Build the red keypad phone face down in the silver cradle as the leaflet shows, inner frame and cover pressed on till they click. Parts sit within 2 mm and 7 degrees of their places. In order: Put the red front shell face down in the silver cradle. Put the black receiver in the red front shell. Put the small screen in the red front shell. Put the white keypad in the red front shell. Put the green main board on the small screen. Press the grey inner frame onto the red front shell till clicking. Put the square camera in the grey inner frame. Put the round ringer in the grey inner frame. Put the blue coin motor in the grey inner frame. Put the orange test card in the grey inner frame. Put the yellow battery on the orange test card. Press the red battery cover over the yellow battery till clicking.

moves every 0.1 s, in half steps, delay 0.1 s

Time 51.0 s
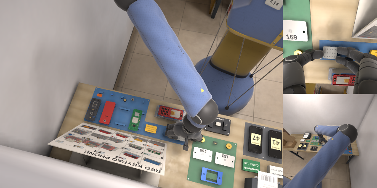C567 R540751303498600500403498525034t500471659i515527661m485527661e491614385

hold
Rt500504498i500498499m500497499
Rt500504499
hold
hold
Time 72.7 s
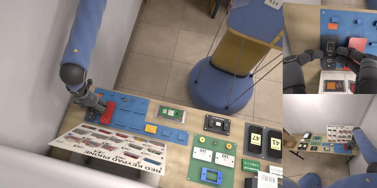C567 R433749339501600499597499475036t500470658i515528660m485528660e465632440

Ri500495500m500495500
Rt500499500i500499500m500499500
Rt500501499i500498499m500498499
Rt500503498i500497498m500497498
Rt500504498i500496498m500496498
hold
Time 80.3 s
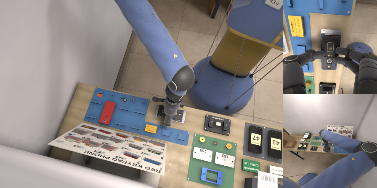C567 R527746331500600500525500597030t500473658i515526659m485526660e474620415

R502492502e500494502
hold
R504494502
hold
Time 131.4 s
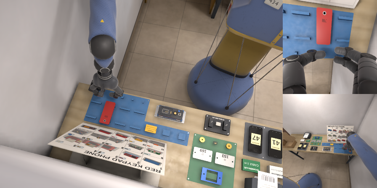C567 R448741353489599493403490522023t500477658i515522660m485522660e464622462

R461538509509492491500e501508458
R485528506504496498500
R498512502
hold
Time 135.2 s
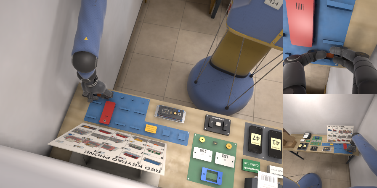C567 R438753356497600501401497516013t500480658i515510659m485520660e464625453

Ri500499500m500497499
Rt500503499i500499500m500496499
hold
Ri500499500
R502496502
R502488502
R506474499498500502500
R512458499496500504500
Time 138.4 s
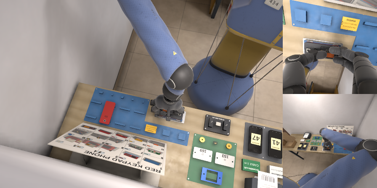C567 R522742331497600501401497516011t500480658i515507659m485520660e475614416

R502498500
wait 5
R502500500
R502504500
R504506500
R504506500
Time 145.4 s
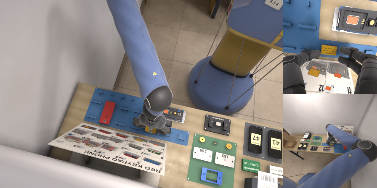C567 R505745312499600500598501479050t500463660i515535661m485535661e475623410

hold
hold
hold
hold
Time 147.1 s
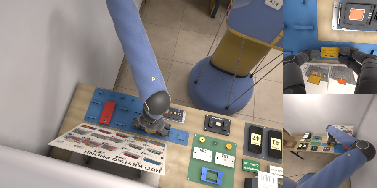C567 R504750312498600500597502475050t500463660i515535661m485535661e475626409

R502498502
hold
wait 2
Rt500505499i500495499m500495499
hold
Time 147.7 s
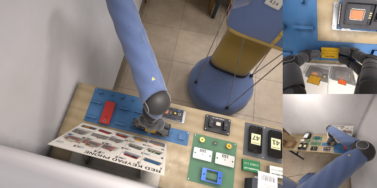C567 R504750312498600500597502475050t500463660i515535661m485535661e475627409

hold
Rt500499500i500502500m500502500
Rt500501499i500501500m500501500
hold
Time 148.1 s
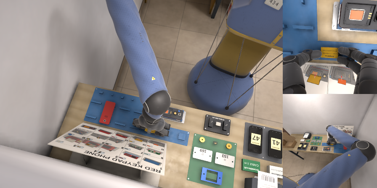C567 R504750312498600500597501475044t500465660i515532661m485532661e475626409

Rt500503498i500498499m500498499
hold
hold
Rt500504499i500496499m500496499
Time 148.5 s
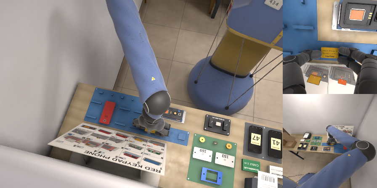C567 R504750312499600500597501475045t500466659i515533660m485533660e475626409

Rt500505499
R504490500
R504478502
R511460509494500503500
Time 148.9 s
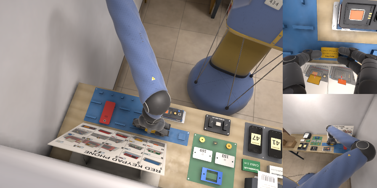C567 R504750312499600500597501475044t500466659i515533660m485533660e475626409

R523442524489500507500e488474540
R539440544485500510500e484468556
R560452564483500510500
R569476573494498503500
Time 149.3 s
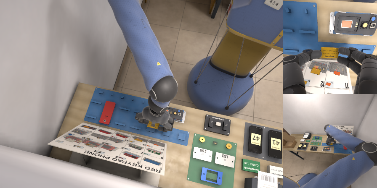C567 R508740317494600493597504475044t500466659i515533660m485533660e473620417

R564500569511498491500
R550518549519500486500
R529528529517500490500e502512484
R514522513511500495500
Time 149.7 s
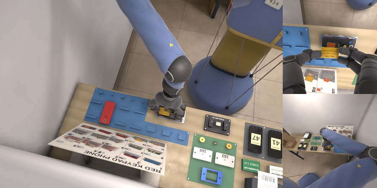C567 R522739330497600495597502476044t500466659i515533660m485533660e471621422

R507508505
hold
hold
hold
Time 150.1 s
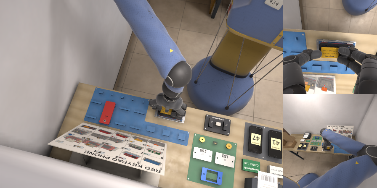C567 R523742332499600500597501475044t500466659i515533660m485533660e471622420

hold
hold
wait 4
R502502502498500498500
R502504502496500498500
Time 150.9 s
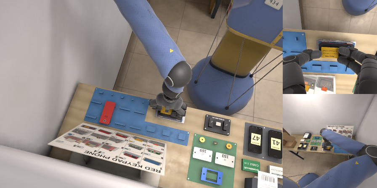C567 R523742332499600500597501476044t500466659i515533660m485533660e471622420

R500506502
R500506502498500500500
R502506500
hold
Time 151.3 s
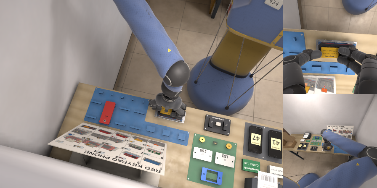C567 R523744332500600498597499476044t500466659i515533660m485533660e471624422

R502500502
R502500502
hold
hold
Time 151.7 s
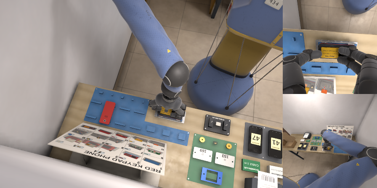C567 R523745332500600498597499476044t500466659i515533660m485533660e470624422

hold
Rt500502499i500498499m500498499
Rt500501500i500499500m500499500
Rt500498500i500502500m500502500
Rt500497500i500503502m500503502
Rt500496501
Ri500502501m500502501
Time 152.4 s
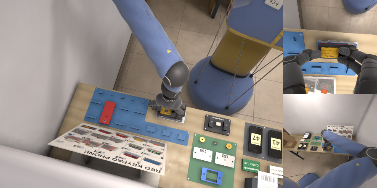C567 R523745332500600498597499476047t500465659i515534661m485534661e470624422

Rt500499501
hold
Rt500501500
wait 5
R502484502t500501500i500499500m500499500
R498470502498500502500t500504498i500497499m500497499
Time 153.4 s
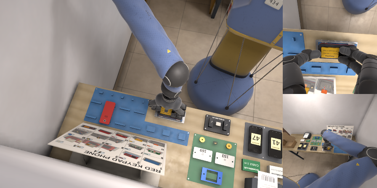C567 R523745332500600498597499476050t500463660i515536662m485536662e470624422

R478460503489500507500t500501500i500499500m500499500
R454456503480500514500t500503499i500498499m500498499
R428460504470500520500t500498499i500500499m500500499e478496591
R410470504467500524500e477508601
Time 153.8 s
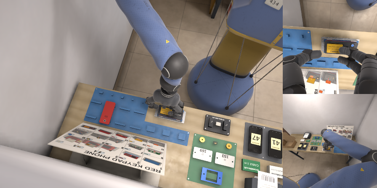C567 R517738332495599490597503476047t500465660i515534661m485534661e469622430

R402480505471500525500i500501499m500501499e480520593
R400488501478500523500e485524578
R399494499488502517500e489522562
R397498500497502508500e492518551
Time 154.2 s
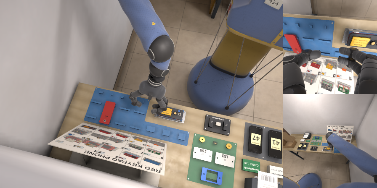C567 R496733333479593470596513474048t500464658i515534660m485534660e465624448

R397502498508500499500
R395506498517500490500
R395514496524502483500
R399520495530502476500e506498445
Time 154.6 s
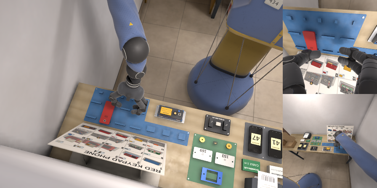C567 R470735333481596477596513475049t500464658i515535660m485535660e464626453

R411530496529500473500e509502422
R429538496525500475500e511510418
R456538499517500486500e509516435
R482528500507500495500e506514461
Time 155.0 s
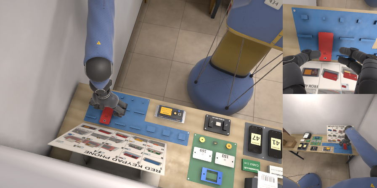C567 R454742332499600495597500476049t500464658i515535660m485535660e465626441

R496512502
R502500502
hold
hold
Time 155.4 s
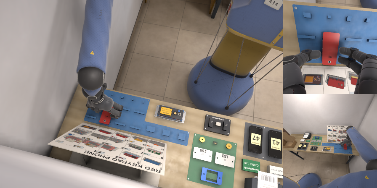C567 R451746333502600499597498476049t500464658i515535660m485535660e466628437

hold
hold
hold
hold
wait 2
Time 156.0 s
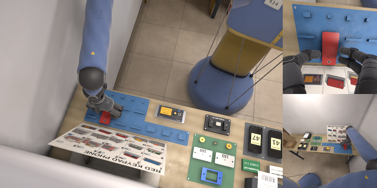C567 R451746332501600499597498476049t500464658i515535660m485535660e466628436

R502502502
R502506504
R502510502
R504510502
R504508502
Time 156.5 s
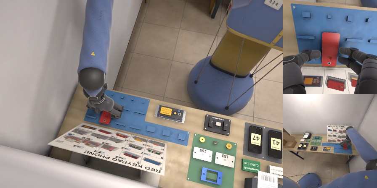C567 R451748333501600499597498476049t500464658i515535660m485535660e466629436

R502504502
R502500500
R502498500
hold
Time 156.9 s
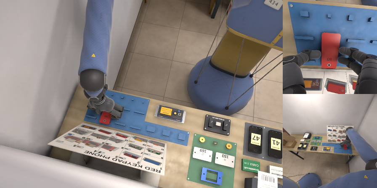C567 R451750333501600499597498476049t500464658i515535660m485535660e466630436

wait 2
Rt500505500i500495500m500495500
hold
Ri500495500m500495500
Rt500503500i500499500m500495500
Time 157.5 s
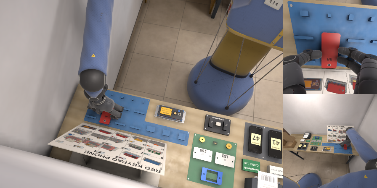C567 R451750333501600499597498476042t500467659i515531660m485531660e466630436

Rm500499499
Rt500505498i500497499m500497499
Rt500506498m500497498
Ri500496498m500495498
Rt500507497i500495498
hold
Rm500494498
R504492502
R504480502
R510462501498496502500
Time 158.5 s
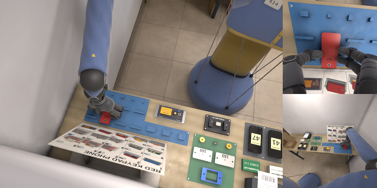C567 R451749333501600499597498476042t500467659i515531660m485531660e466629436

R524448501493488509500
R545444503488476516500
R565446505485466524500
R579456503483458528500e496482551
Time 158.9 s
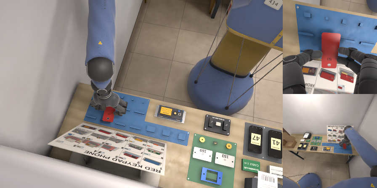C567 R457739333493599492599506488042t500467659i515531660m485531660e465626443

R587468502483454528500e497486545
R589476502485452528500
R591482502491452525500
R595486501497450523500
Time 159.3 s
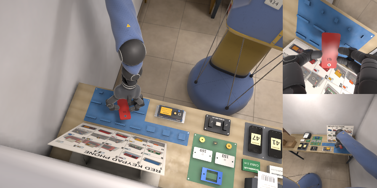C567 R475732332477594475594528520042t500467659i515531660m485531660e465622452

R599488501502446520500e504488485
R601492501510446513500e507482471
R599494499517448506500e509480457
R594500497522448499500e512482446
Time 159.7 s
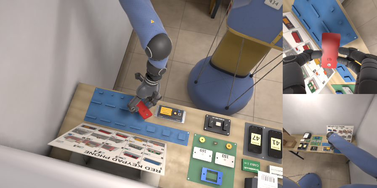C567 R496731332476592470574537556042t500467659i515531660m485531660e466619448

R590504496528450495500e513482440
R584508496531452490500e518484429
R580512497533454488500e521486423
R574518496531456486500e523496421
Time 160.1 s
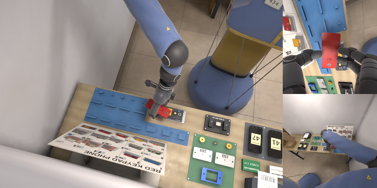C567 R515733331489598483549520585042t500467659i515531660m485531660e469614434

R568526496529462487500e523502423
R550528498523472487500
R528526499513484492500
R512518501506494495500
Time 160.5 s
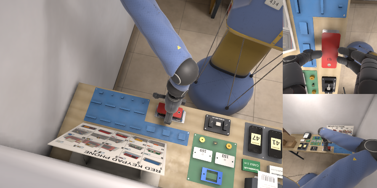C567 R528739331500600500526500596042t500467659i515531660m485531660e475613417

hold
R504498502500500500500
hold
hold
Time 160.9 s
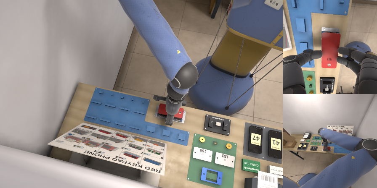C567 R528741331501600502525498597042t500467659i515531660m485531660e475614415

R502498500
hold
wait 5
R502502500
R502508500
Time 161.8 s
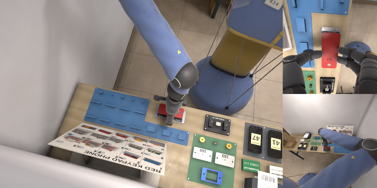C567 R528741331501600502525498597042t500467659i515531660m485531660e475614415

R504510500
R504510500
R502508502
R502506502
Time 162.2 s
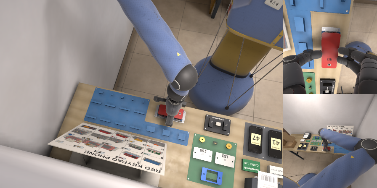C567 R529743331501600502525498597042t500467659i515531660m485531660e475616414

hold
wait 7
R502502502t500512495i500491497m500490496
R502506500t500518492i500486495m500485494
R502510500t500519491i500485494m500484493
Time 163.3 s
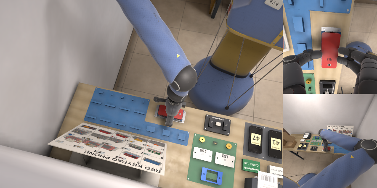C567 R528745331501600502525498597042t500467659i515531660m485531660e475617414

R502514502
R502518502t500519491
R502524502i500484494m500484494
R502526502
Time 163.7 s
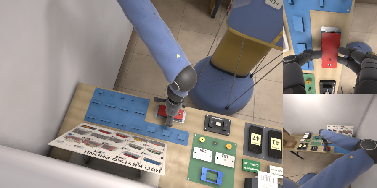C567 R529745331501600501525498597042t500468658i515532659m485532660e475617414

R502528502
R502530502
R502532502
hold
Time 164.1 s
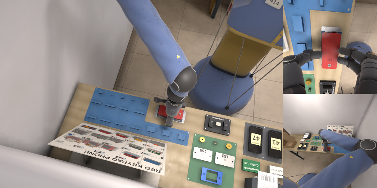C567 R529745330501600502525498597043t500468657i515532658m485532659e475618413

hold
hold
R502520504
R502510504e498502502
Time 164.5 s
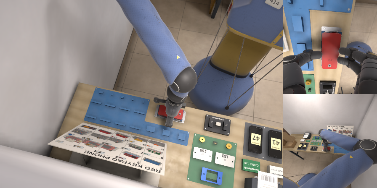C567 R529746330501600502525498597043t500468657i515533658m485533659e475618413

R502504504
R502498504
R502496502
R502494502
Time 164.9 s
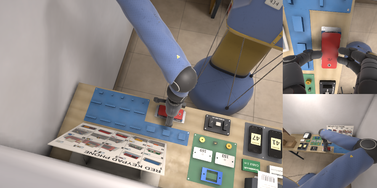C567 R529745331501600502525498597042t500468658i515532660m485532660e475617413

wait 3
Rt500510496i500492497m500492497
Rt500500499i500499500m500499500
Rt500498500i500502500m500502500
Rt500497500i500503500m500503500
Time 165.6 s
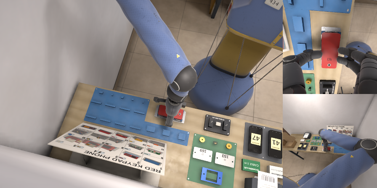C567 R529745331501600502525498597042t500467659i515531660m485531660e475616414

Rt500496500i500504501m500504501
Ri500502500m500502500
Rt500499500
hold
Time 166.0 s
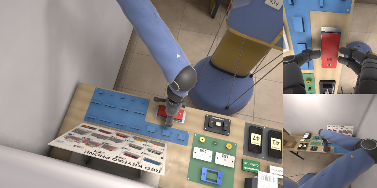C567 R528745331501600502525498597049t500464659i515534660m485534661e475616414

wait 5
R502486502
R502472502t500499503i500505506m500505506
R504452504t500495511i500509514m500509514
R507436507496500502500t500492514
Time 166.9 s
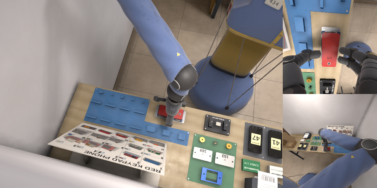C567 R529742331501600502525498597050t500464659i515535661m485535662e475615414

R512416517489500505500i500505508m500505508e497458545
R517404528483500510500e493454561
R523404542476500515500t500499501i500501501e490458574
R528416549472500515500i500500501e491466576
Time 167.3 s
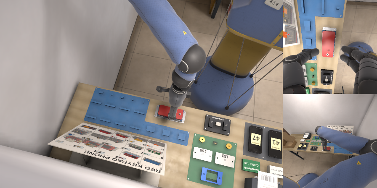C567 R530725334497600494525507597066t500456673i515544674m485544674e474606424

R530430549470500516500
R527446545472500515500
R520464534479500512500t500499500
R515478522487500508500
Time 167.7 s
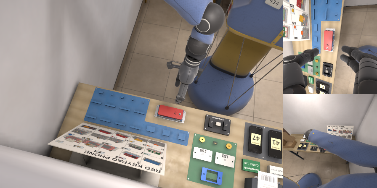C567 R536710344485595471522531592067t500455673i515545675m485545675e473600438

R509488511
R504496504500500502500
hold
hold
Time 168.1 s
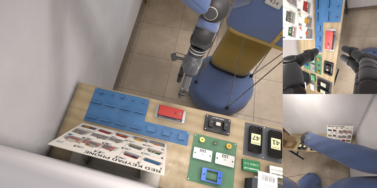C567 R537707346482592466521538590068t500455673i515545675m485545675e473598439

hold
hold
hold
hold
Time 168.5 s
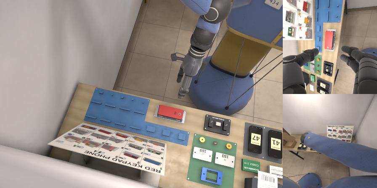C567 R537707347482592466521537590068t500455673i515545675m485545675e473598440

hold
hold
hold
hold
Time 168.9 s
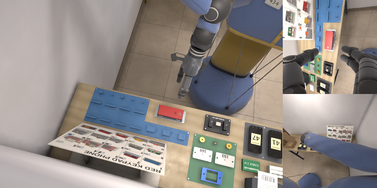C567 R537707346482592466521537590068t500455673i515545675m485545675e473598439

done
